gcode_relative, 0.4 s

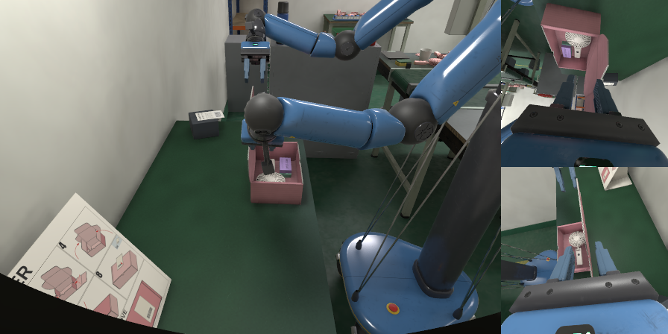R 643 -122 313, 0 77 -64, 100 0 0, 40. L 607 179 239, 2 -71 -71, 100 -1 4, 38. Base. Camera 591 887 648, 5 -83 -56, -100 -6 -1

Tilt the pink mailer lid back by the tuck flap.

T2 G91 G1 X23.1 Y14.9 Z-8.7 A-0.2 B-0.5 C0.2 S38.2
